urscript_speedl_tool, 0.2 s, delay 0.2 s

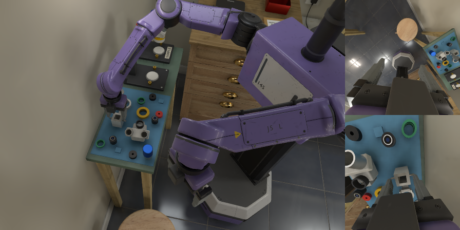R -177 940 619, 0 100 0, -98 0 19, 56. L 69 607 216, 0 100 0, -53 0 85, 94. Camera 1012, 5 83 55, 100 -6 0

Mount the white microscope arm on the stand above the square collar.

speedl(in_tool([-0.001, -0.001, 0.011, 0.00, 0.00, 0.00]), a=5) # right
rq_move(102) # right
speedl(in_tool([0.000, 0.000, 0.000, 0.00, 0.00, 0.00]), a=5) # left
rq_move(0) # left
